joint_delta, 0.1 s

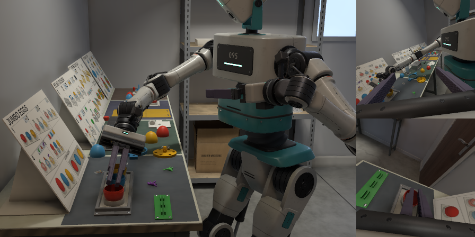R joints 67 0 -75 51 -110 32 -31, 675 161 875, 49 66 -57, 87 -38 31, 13. L joints 4 55 22 109 -41 89 -57, 348 241 1109, 4 -99 -15, -100 -4 0, 128. Torso joints 342. Base. Camera 1081 1181 1325, -50 -83 -24, -86 51 1

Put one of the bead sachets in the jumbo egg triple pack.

R517539505564490532545500 L500500500501500499500500 B500500500
